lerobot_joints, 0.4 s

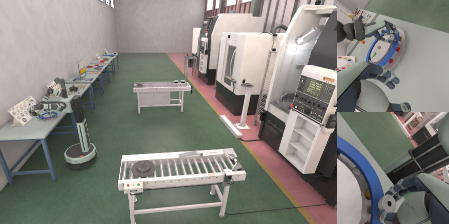R joints 130 -19 8 97 -31 -64 -143, 363 -63 917, 0 -1 -100, -100 -8 0, 23, tips 12 22 104, 20 58 106, 5 57 105, -9 37 47. L joints 131 52 39 112 30 -35 -111, 427 187 970, 0 0 -100, -1 100 0, 35, tips 12 -16 104, 20 -63 105, 5 -63 105, -8 -34 55. Torso joints 737. Base. Camera -1189 3054 2307, -12 -91 -41, -99 12 1
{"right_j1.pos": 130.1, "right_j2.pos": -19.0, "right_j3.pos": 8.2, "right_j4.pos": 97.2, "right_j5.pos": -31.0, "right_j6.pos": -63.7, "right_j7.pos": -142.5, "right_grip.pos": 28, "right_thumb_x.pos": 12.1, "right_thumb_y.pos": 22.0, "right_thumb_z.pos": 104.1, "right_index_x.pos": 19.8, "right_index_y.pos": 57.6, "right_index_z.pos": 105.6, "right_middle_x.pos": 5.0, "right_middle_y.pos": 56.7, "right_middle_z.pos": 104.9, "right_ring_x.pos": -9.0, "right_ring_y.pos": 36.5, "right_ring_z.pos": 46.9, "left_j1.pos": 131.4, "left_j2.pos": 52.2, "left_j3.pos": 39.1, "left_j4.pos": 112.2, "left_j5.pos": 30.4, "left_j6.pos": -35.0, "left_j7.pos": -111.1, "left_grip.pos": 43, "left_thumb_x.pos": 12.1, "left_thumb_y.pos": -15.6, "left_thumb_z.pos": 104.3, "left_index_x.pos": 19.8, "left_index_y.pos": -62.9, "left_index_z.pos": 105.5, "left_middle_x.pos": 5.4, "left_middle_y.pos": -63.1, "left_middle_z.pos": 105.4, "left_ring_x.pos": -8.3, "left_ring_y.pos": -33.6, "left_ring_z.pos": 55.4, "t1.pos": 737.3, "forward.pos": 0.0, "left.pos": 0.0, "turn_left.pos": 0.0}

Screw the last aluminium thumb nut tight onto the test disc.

{"right_j1.pos": 128.5, "right_j2.pos": -19.5, "right_j3.pos": 7.6, "right_j4.pos": 96.6, "right_j5.pos": -30.7, "right_j6.pos": -62.9, "right_j7.pos": -143.0, "right_grip.pos": 10, "right_thumb_x.pos": 14.7, "right_thumb_y.pos": 43.0, "right_thumb_z.pos": 97.1, "right_index_x.pos": 18.2, "right_index_y.pos": 45.3, "right_index_z.pos": 102.3, "right_middle_x.pos": 4.9, "right_middle_y.pos": 46.4, "right_middle_z.pos": 101.6, "right_ring_x.pos": -9.0, "right_ring_y.pos": 36.6, "right_ring_z.pos": 46.9, "left_j1.pos": 131.3, "left_j2.pos": 52.2, "left_j3.pos": 39.1, "left_j4.pos": 112.1, "left_j5.pos": 30.4, "left_j6.pos": -35.0, "left_j7.pos": -111.1, "left_grip.pos": 43, "left_thumb_x.pos": 12.2, "left_thumb_y.pos": -14.7, "left_thumb_z.pos": 104.3, "left_index_x.pos": 19.8, "left_index_y.pos": -62.9, "left_index_z.pos": 104.7, "left_middle_x.pos": 5.4, "left_middle_y.pos": -62.8, "left_middle_z.pos": 104.7, "left_ring_x.pos": -8.3, "left_ring_y.pos": -33.6, "left_ring_z.pos": 55.6, "t1.pos": 737.2, "forward.pos": -0.1, "left.pos": -0.1, "turn_left.pos": 0.0}
